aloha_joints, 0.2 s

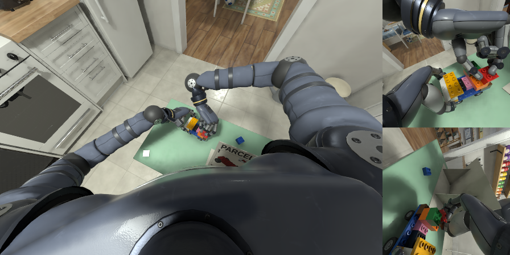R joints 67 30 -98 97 113 -103 -165, 295 -121 102, -47 32 -82, -70 -71 12, 17, tips 14 31 124, 25 70 127, 6 56 122, -10 43 56, -22 42 51. L joints 31 27 -67 110 41 -54 31, 372 -60 57, -26 -27 -93, -72 70 0, 58, tips 15 -11 124, 24 -84 125, 7 -84 125, -10 -42 56, -22 -42 51. Torso joints 708. Base. Head -13 67. Camera 106 -12 655, 38 -8 -92, -22 -98 0
[0.545, 0.473, -1.172, 1.913, 0.716, -0.944, 0.547, 0.61, 0.015, -0.011, 0.124, 0.024, -0.084, 0.125, 0.007, -0.084, 0.125, -0.010, -0.042, 0.056, -0.022, -0.042, 0.051, 1.177, 0.529, -1.716, 1.698, 1.977, -1.803, -2.875, 0.18, 0.014, 0.031, 0.124, 0.025, 0.070, 0.127, 0.006, 0.056, 0.122, -0.010, 0.043, 0.056, -0.022, 0.042, 0.051, 0.708, 0.000, 0.000, 0.000, -0.218, 1.175]

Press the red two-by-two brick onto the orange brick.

[0.547, 0.473, -1.172, 1.910, 0.720, -0.943, 0.544, 0.46, 0.016, -0.032, 0.121, 0.023, -0.074, 0.124, 0.006, -0.074, 0.123, -0.010, -0.042, 0.056, -0.021, -0.041, 0.052, 1.167, 0.522, -1.722, 1.685, 1.966, -1.798, -2.878, 0.03, 0.023, 0.047, 0.119, 0.021, 0.048, 0.121, 0.007, 0.063, 0.126, -0.010, 0.043, 0.056, -0.021, 0.041, 0.051, 0.708, 0.000, 0.000, 0.000, -0.218, 1.175]
